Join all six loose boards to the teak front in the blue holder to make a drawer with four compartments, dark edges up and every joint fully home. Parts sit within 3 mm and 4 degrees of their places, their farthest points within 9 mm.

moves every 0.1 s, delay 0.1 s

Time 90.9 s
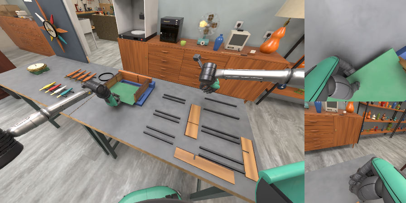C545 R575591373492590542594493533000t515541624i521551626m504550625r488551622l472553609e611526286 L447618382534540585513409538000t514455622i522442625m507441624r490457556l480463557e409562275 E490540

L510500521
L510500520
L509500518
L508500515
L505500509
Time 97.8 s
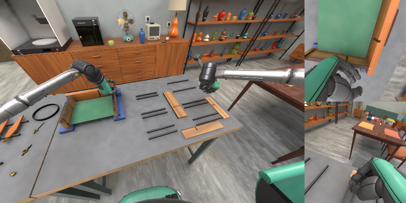C545 R574591373492590542594493533000t515541624i521551626m504550625r488551622l472553609e610526286 L445592377534541585513409538013t515468624i523439626m506439625r490460566l479461559e399554271 E490540

hold
hold
hold
hold
R492504502497500500500m500501500
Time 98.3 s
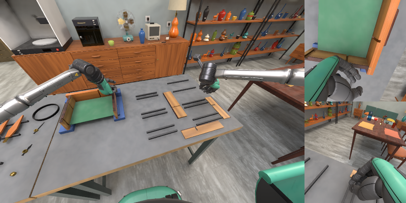C545 R575591373492591542594493533000t515541624i521551626m504550625r488551622l472553609e611526286 L445593377534541585513409538013t515468624i523439626m506439625r490460566l479461559e400554271 E490540

R481509505494500499500t500492501i500508501m500509501r499511502l498510502
R472513507491501498500t500472502i501525503m499527503r499527503l497526502
R466516509489501498500t501465501i500541500m500542500r500537501l499537499
R461518510488501498500t500465499i499532499r501528499l501528497
R460520509488501498500i499520497l503518496
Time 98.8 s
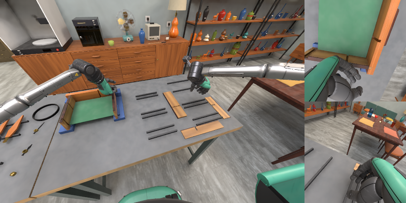C545 R564597376495595530594495532039t515520626i522574628m503574628r487575625l469577612e600525296 L445593377534541585513409538013t515468624i523439626m506439625r490460566l479461559e400554271 E490540

R460519509488501498500i500508499m500508499r500510498l502509497
R462518509488500498500i500504499
R466516508489500498500
R471515507491501499500
R478511506493501499500
